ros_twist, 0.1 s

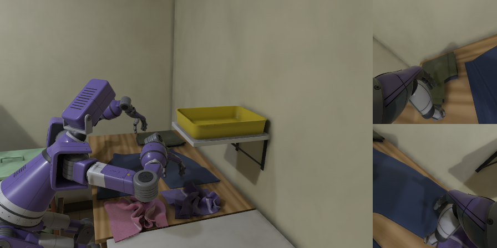R 565 -154 61, 0 -1 -100, 100 -5 0, 67, tips 15 7 125, 21 89 126, 4 90 126, -12 88 122. L 564 357 132, -1 0 -100, -93 -38 1, 57, tips 15 -11 124, 21 -83 125, 4 -83 125, -12 -83 122. Base. Camera 17 -1293 731, 45 84 -30, 89 -46 4

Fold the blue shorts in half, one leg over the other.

right_twist: {linear: {x: 0.104, y: -0.021, z: -0.023}, angular: {x: 0.00, y: 0.00, z: 0.00}}
right_gripper: {position: 0.062}
right_thumb: {thumb_x: 0.000, thumb_y: 0.027, thumb_z: 0.000}
right_index: {index_x: 0.000, index_y: 0.012, index_z: 0.001}
right_middle: {middle_x: 0.000, middle_y: -0.016, middle_z: 0.000}
right_ring: {ring_x: 0.000, ring_y: -0.015, ring_z: 0.000}
left_twist: {linear: {x: 0.131, y: -0.117, z: -0.074}, angular: {x: -0.05, y: 0.04, z: -0.51}}
left_gripper: {position: 0.057}
left_thumb: {thumb_x: 0.000, thumb_y: 0.000, thumb_z: 0.000}
left_index: {index_x: 0.000, index_y: 0.000, index_z: 0.000}
left_middle: {middle_x: 0.000, middle_y: 0.000, middle_z: 0.000}
left_ring: {ring_x: 0.000, ring_y: 0.000, ring_z: 0.000}
cmd_vel: {linear: {x: 0.000, y: 0.000}, angular: {z: 0.00}}
